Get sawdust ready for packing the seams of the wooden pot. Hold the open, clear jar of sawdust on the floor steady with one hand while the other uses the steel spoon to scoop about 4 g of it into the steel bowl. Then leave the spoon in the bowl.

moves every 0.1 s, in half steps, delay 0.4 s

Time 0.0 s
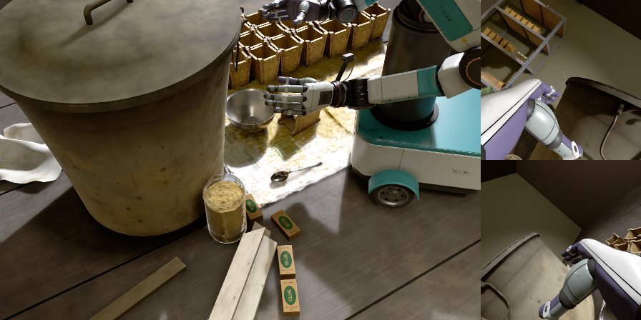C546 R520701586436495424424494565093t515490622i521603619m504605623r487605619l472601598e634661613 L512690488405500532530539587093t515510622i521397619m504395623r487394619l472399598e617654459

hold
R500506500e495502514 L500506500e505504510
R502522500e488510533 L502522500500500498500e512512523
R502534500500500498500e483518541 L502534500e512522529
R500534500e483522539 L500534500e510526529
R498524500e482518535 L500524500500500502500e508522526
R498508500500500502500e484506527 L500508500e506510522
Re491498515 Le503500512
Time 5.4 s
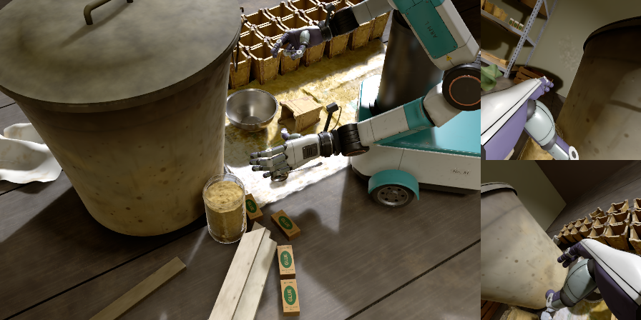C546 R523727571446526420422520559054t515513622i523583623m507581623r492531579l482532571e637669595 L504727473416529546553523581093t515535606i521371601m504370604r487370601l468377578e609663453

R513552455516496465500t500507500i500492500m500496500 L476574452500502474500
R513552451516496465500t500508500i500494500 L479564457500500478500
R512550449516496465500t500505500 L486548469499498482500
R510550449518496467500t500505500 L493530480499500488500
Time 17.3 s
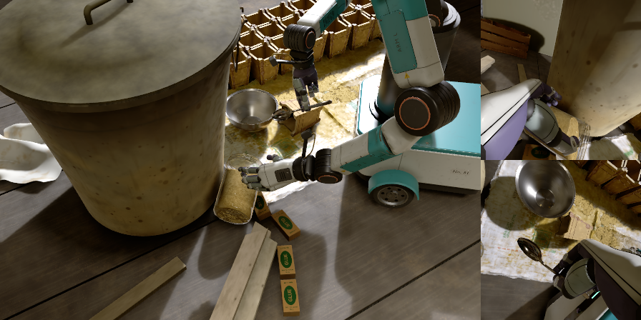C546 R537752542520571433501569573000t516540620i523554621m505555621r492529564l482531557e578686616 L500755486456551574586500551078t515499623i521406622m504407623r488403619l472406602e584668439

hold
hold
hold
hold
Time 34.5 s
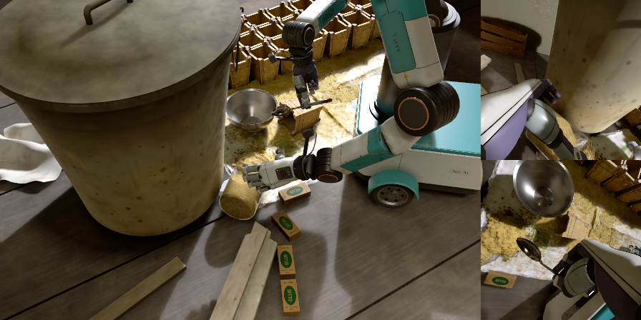C546 R537751542520570432502569572000t516541621i524553621m506555622r492529564l483531556e579686618 L500755486457551574587500550093t518520618i524411609m505407616r486413611l467423596e584668439

hold
hold
hold
hold
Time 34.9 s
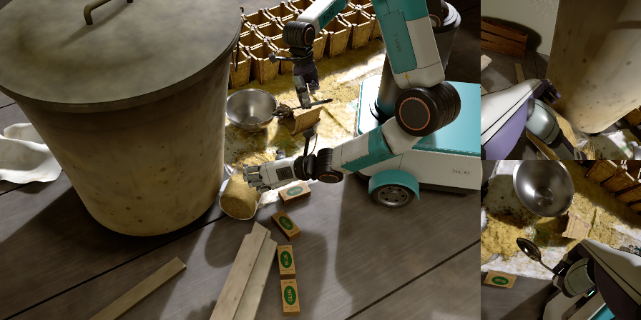C546 R537751542520570432502569572000t516541621i524553621m506555622r492529564l483531556e579686618 L500754486457551574587500550093t518520618i524411609m505407616r486413611l467423596e584668439

hold
hold
hold
hold
hold
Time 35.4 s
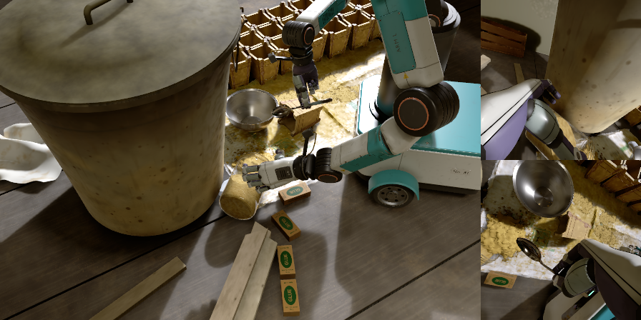C546 R537751542520570432502569572000t516541621i524553621m506555622r492529564l483531556e579686618 L500755486457551574587500550093t518520618i524411609m505407616r486413611l467423596e584668439

hold
hold
hold
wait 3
L502498498
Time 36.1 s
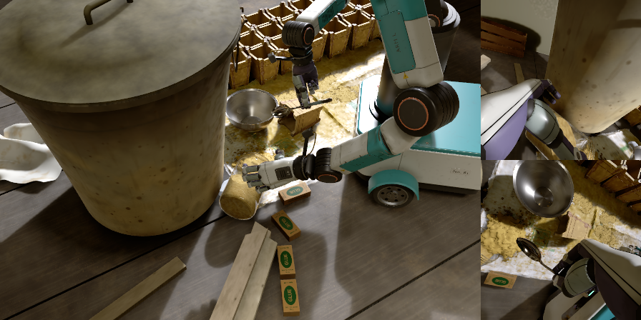C546 R537751542520570432502569572000t516541621i524553621m506555622r492529564l483531556e579686618 L500755486457551574587500550093t518520618i524411609m505407616r486413611l467423596e584668439

hold
hold
hold
hold
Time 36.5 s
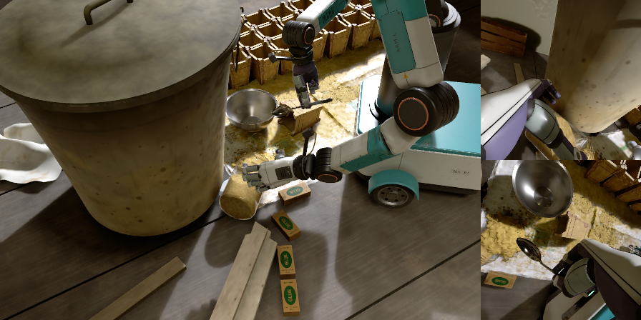C546 R537751542520570432502569572000t516541621i524553621m506555622r492529564l483531556e579686618 L500755486457551575587500550093t518520618i524411609m505407616r486413611l467423596e584668439

hold
hold
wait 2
Rt501511495
hold
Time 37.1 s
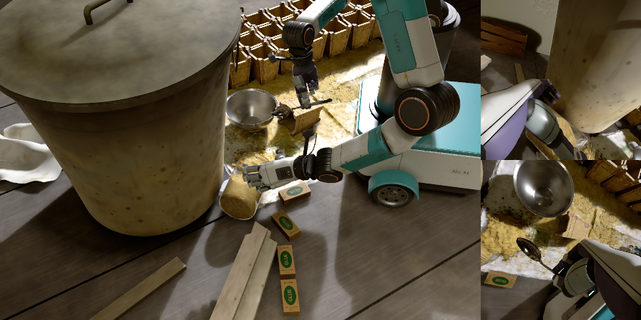C546 R537751542520570432502569572000t516541621i524553621m506555622r492529564l483531556e579686618 L500754486457551574586500550093t518520618i524411609m505407616r486413611l467423596e584668439

hold
hold
hold
hold
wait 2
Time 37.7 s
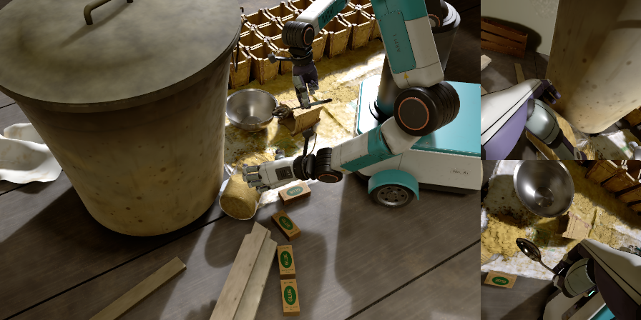C546 R537751541521570432502569572000t516541621i524553621m506555622r492529564l483531556e579686618 L500755486457551574586500550093t518520618i524411609m505407616r486413611l467423596e584668439

hold
hold
hold
hold
hold
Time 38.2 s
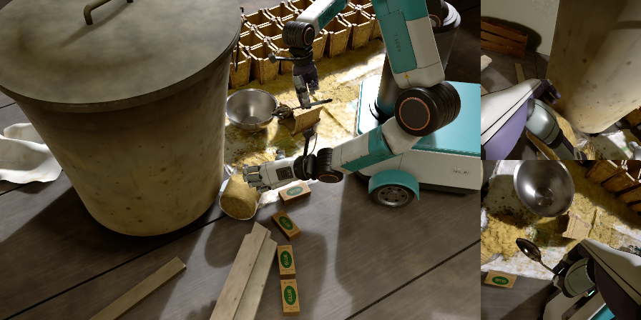C546 R537751541521570432502569572000t516541621i524553621m506555622r492529564l483531556e579686618 L500754486457551574586500550093t518520618i524411609m505407616r486413611l467423596e584668439

hold
Rt502511495m500496498
hold
hold
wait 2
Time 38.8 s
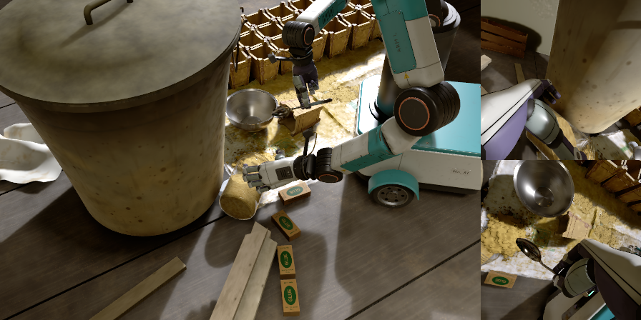C546 R537751541520570432502569572000t516541621i524553621m506555622r492529564l483531556e579686618 L500754486457551574586500550093t518520618i524411609m505407616r486413611l467423596e584668439

hold
hold
hold
hold
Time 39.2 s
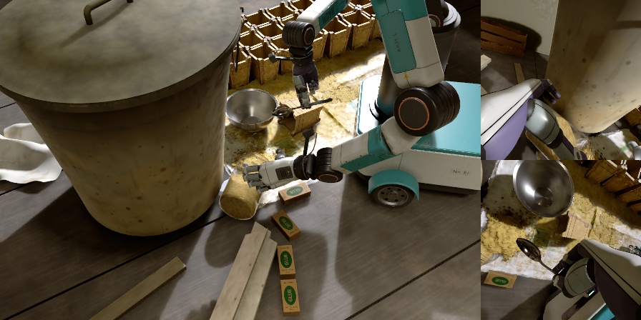C546 R537751542520570432502569572000t516541621i524553621m506555622r492529564l483531556e579686618 L500754486457551574587500550093t518520618i524411609m505407616r486413611l467423596e584668439

hold
hold
hold
hold
hold
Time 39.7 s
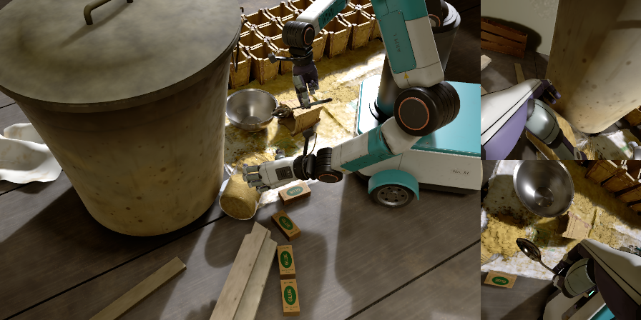C546 R537751542520570432502569572000t516541621i524553621m506555622r492529564l483531556e579686618 L500754486457551574586500550093t518520618i524411609m505407616r486413611l467423596e584668439

hold
hold
hold
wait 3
L500500502
